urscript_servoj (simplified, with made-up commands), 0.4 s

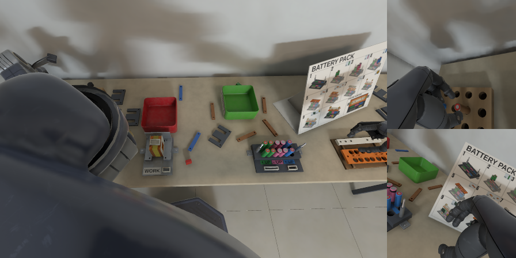R joints 37 68 -50 23 98 -85 -76, 614 -302 993, -8 33 -94, 55 80 23, 40, tips 15 19 125, 24 74 126, 6 74 125, -10 40 66, -21 39 60. L joints 91 54 -16 46 20 -63 -13, 185 829 972, 0 0 -100, -37 -93 0, 13, tips 15 -27 125, 16 -66 125, 6 -43 74, -10 -40 66, -21 -39 59. Torso joints 683. Base. Head 34 60. Camera 89 37 1526, 41 27 -87, 55 -83 0
right: servoj([0.6382, 1.1841, -0.8688, 0.4071, 1.7062, -1.4902, -1.3352])
right: rq_move(150)
right: set_thumb([0.015, 0.019, 0.125])
right: set_index([0.024, 0.074, 0.126])
right: set_middle([0.006, 0.074, 0.125])
right: set_ring([-0.010, 0.040, 0.066])
right: set_little([-0.021, 0.039, 0.060])
left: servoj([1.5887, 0.9453, -0.2721, 0.8110, 0.3553, -1.1024, -0.2221])
left: rq_move(220)
left: set_thumb([0.015, -0.027, 0.125])
left: set_index([0.016, -0.066, 0.125])
left: set_middle([0.006, -0.043, 0.074])
left: set_ring([-0.010, -0.040, 0.066])
left: set_little([-0.021, -0.039, 0.059])
set_torso([0.683])
set_base([0.000, 0.000, 0.0000])
set_head([0.5858, 1.0557])

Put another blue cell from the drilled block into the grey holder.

right: servoj([0.6502, 1.1752, -0.8719, 0.4412, 1.7023, -1.4869, -1.3175])
right: set_ring([-0.010, 0.040, 0.067])
left: servoj([1.5908, 0.9516, -0.2693, 0.7946, 0.3618, -1.0959, -0.2310])
left: set_index([0.015, -0.066, 0.125])
left: set_little([-0.021, -0.039, 0.060])
set_base([-0.032, 0.049, -0.0004])
set_head([0.5870, 1.0551])
